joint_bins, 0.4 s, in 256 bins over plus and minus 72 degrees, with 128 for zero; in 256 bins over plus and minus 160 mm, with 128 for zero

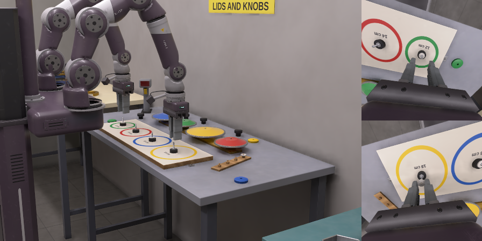R joints 13 13 35 112 -1 20 -9, 356 -257 75, 0 0 -100, 6 100 0, 18. L joints -1 14 30 115 -1 20 5, 363 187 84, 0 1 -100, -6 100 1, 33. Torso joints 623. Base. Camera -447 -1621 512, 50 83 -24, 86 -52 -1

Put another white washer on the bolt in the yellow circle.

128 128 129 128 128 127 128 33 128 128 128 128 128 128 128 90 128 128 128 128
